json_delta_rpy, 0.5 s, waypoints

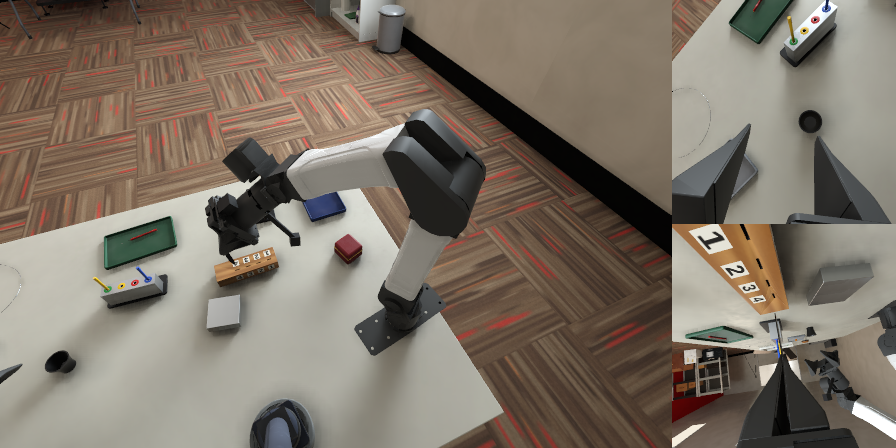R 336 -45 900, 15 82 -55, -98 19 0, 0. L 330 334 914, 43 -35 -83, -88 -36 -31, 75. Camera -96 -41 1440, 53 -34 -78, -53 -85 0

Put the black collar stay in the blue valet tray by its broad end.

{"right": {"position": {"x": 47.6, "y": -125.0, "z": 21.2}, "rotation": {"roll": -24.4, "pitch": -22.1, "yaw": 1.7}}}
